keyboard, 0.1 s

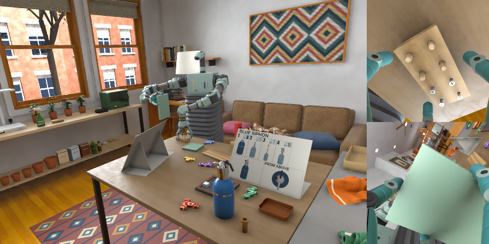R -210 338 2092, 78 -3 -62, 4 100 -1, 118, tips 0 -48 150, 69 32 148, -69 33 147. L -39 667 1996, 0 100 0, -72 0 -69, 112, tips 0 64 146, 55 -32 146, -55 -32 147. Base. Camera 705, -2 26 97, 100 7 0

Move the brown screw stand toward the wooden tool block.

R> x15 L> s1 x1
